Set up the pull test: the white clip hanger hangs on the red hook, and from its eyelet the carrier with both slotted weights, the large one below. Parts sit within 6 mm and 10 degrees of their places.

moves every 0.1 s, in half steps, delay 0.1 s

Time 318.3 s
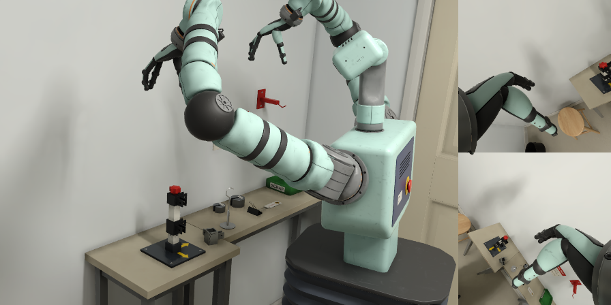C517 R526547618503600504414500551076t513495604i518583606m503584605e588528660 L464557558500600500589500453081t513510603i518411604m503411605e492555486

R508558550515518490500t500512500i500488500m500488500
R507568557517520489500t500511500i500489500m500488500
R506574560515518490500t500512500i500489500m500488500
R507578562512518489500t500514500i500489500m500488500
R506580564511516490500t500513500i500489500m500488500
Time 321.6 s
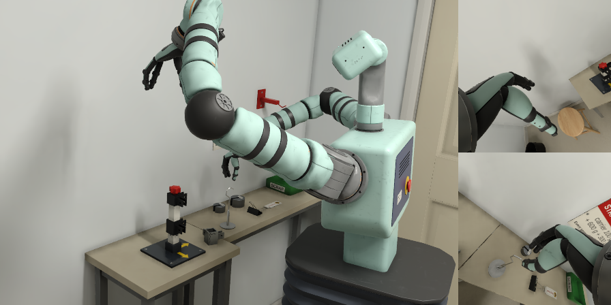C517 R508657691500600500438500579024t512521605i518558605m504558605e590585692 L464557558500600500589500453081t513510603i518411604m503411605e492555486

hold
hold
R504494498
R504492498
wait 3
R502502499
R502508499
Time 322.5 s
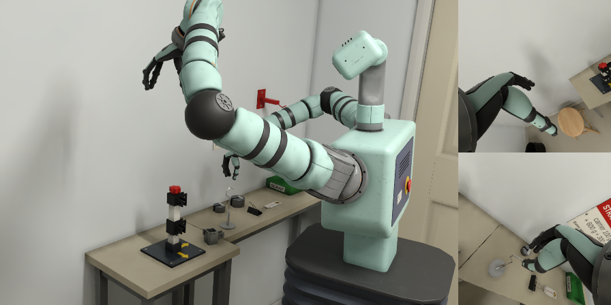C517 R508656691500600500438500579024t512521605i518558605m504558605e590585692 L464557558500600500589500453081t513510603i518411604m503411605e492555486

R501518502500498500500
R502528504
R502530504
R501526502
R503522501
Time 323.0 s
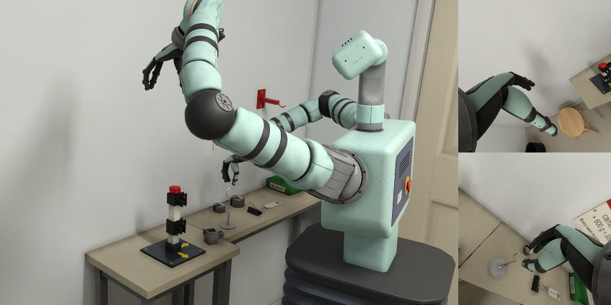C517 R508663692500600500438500578024t512521605i518558605m503558605e589589692 L464557558500600500589500453081t513510603i518411604m503411605e492555486

R502516499
R502508499
R504502498
R504500498
R502498499
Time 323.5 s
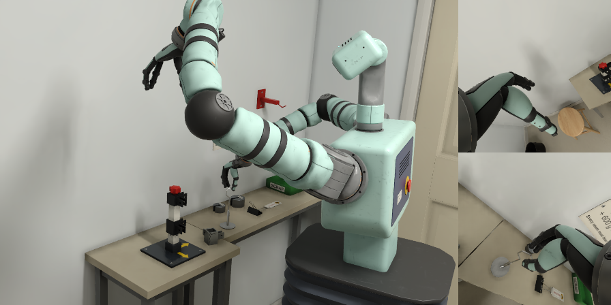C517 R508667692500600500438500578024t512521605i518558605m504558605e588591692 L464557558500600500589500453081t513510603i518411604m503411605e492555486

hold
Rt500504500i500498500m500497500
Rt500506500i500495500m500495500
Rm500495500
Rt500505500i500495500m500495500
Rt500505500i500495500m500495500
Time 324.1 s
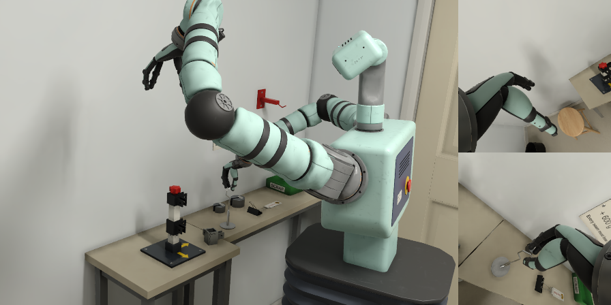C517 R508667692500600500438500578014t512526605i518553605m504553605e588591692 L464557558500600500589500453081t513510603i518411604m503411605e492555486

Rt500505500i500495500m500495500
Rt500505500i500495500m500494500
Rt500505500i500495500m500494500
Rt500505500i500495500m500494500
Rt500502499m500499499
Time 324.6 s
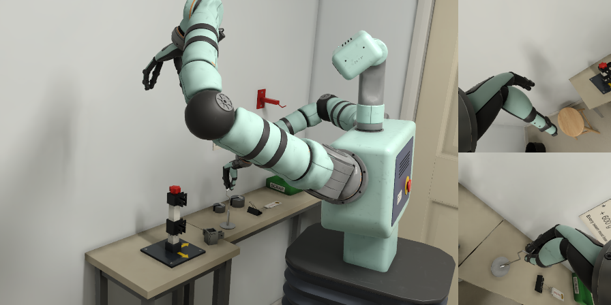C517 R508667692500600500438500578001t513533605i518546606m503545606e588591692 L464557558500600500589500453081t513510603i518411604m503411605e492555486

Rt501505497i500497498m500499498
Rt501509496i499496497m500498498
hold
Rt500505499i500498500m500498500
Ri500498500
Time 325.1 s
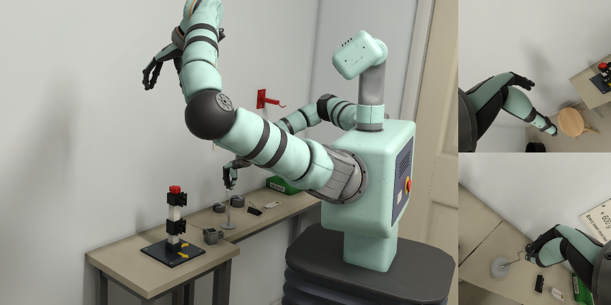C517 R508667692500600500438500578000t513534604i517545605m503545605e588591692 L464557558500600500589500453081t513510603i518411604m503411605e492555486

Ri500497499
hold
hold
R502498499500504500500
R502498499500510500500
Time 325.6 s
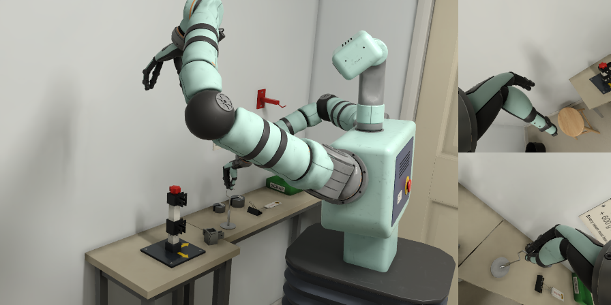C517 R508667692500600500439500579000t513533604i518545605m503544606e588591692 L464557558500600500589500453081t513510603i518411604m503411605e492555486

R500498500500520500500
R500498500500530500500
R502498499500536500500
R502500499500538500500
R501498502500538500500
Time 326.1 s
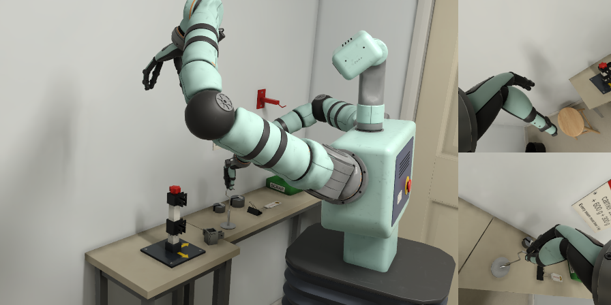C517 R508667692500600500463500593000t513533605i518544605m503545606e582591690 L464557558500600500589500453081t513510603i518411604m503411605e492555486

R500498500500536500500t500507497m500497498
R502500499500536500500t500508497e463492485
R502498499502538499500
R503498501502538499500m501495498
R502498499500536500500t501507498e466494482
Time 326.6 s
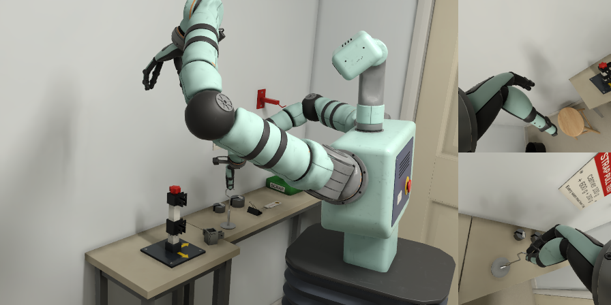C517 R508667692500600500502500600000t512534604i517544604m503546606e574590686 L464557558500600500589500453081t513510603i518411604m503411605e492555486

R502498499500536500500
R503498501500538500500
R503500501500538500500
R501498502500538500500 L503496501
R500498500500536500500
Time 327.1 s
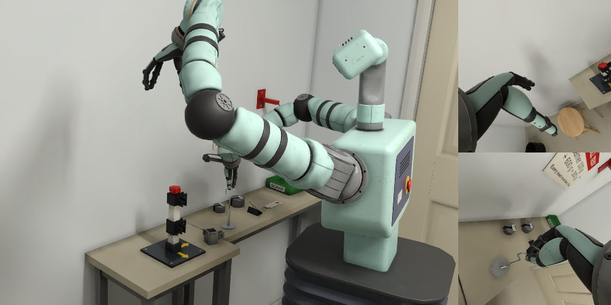C517 R508667693500600500534500594000t512534604i517544604m504546606e566590682 L464557558500600500589500453081t513510603i518411604m503411605e492555486

R502500499500536500500
R503498501500538500500
R503498501500538500500t502508497i500499500
R502500499500536500500
R503500501500536500500
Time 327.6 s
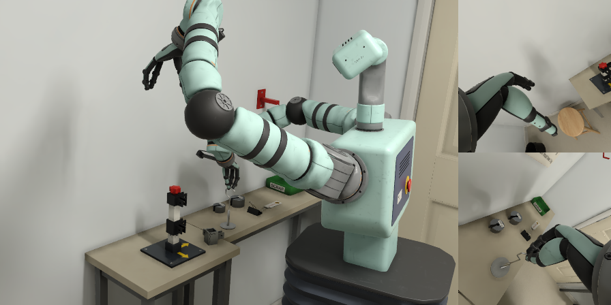C517 R508667692500600500565500576000t512534604i518544605m504546606e560593677 L464557558500600500589500453081t513510603i518411604m503411605e492555486

R503500501500536500500
R503500501500538500500
R503500501500538500500
R503500501500536500500
R503500501501536502500
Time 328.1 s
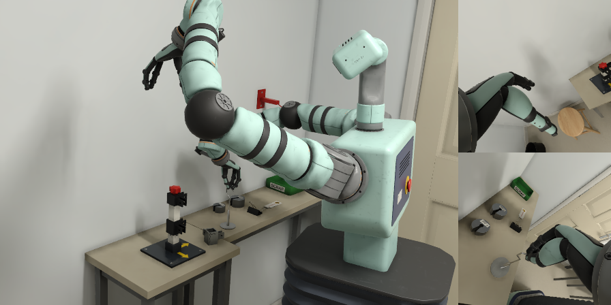C517 R508667693501600500588499548000t512534604i518543605m504546606e555596673 L464557558500600500589500453081t513510603i518411604m503411605e492555486

R503500501501538502500
R503500501500538500500
R504500500500536500500
R504500500500536500500
R504500500500536500500m500494497
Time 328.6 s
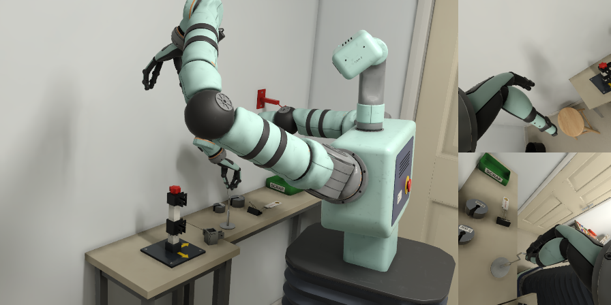C517 R508667693501600500599499514000t512534604i518543605m504546606e551600668 L464557558500600500589500453081t513510603i518411604m503411605e492554486

R504500500501534502500
R505502502501532502500
R505504502500520500500
R504506500500510500500
R506508499
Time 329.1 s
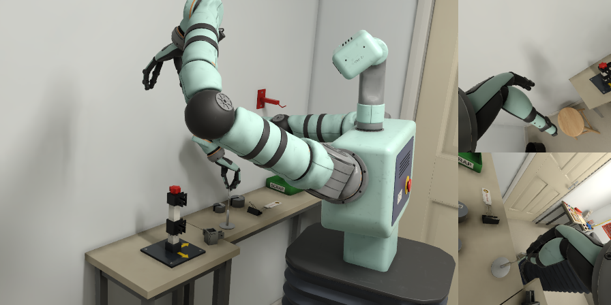C517 R508667693500600500600500490000t512533604i518543605m503546605e546605660 L464557558500600500589500453081t513510603i518411604m503411605e492554486

Rt501506498i500500499m500496498
R505506502t501502500i500499500m500499500
Rt501500500i500501500m500501500e497510495
Rt501499500i500501500m500502500
Rt500498500i500502500m500503500
